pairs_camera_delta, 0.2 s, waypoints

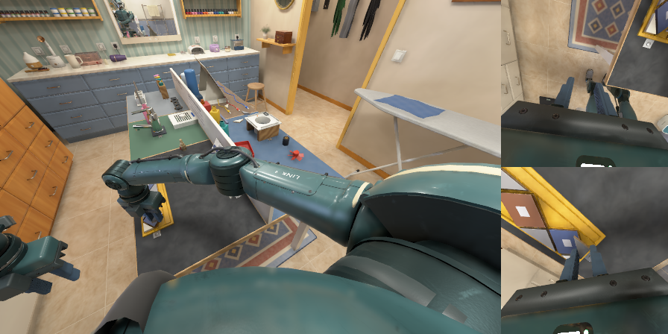R -323 170 566, 1 72 69, 99 8 -9, 21. L -412 245 359, 0 73 68, 87 -33 35, 39. Base. Camera 1405, 0 -72 -69

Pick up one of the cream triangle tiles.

R: position x=+0 y=+4 z=+4 rotation rx=+0.1 ry=+0.0 rz=+0.1 grip=-7 | L: position x=+0 y=+0 z=+0 | base forward=+0 left=+0 turn_left=+0.0
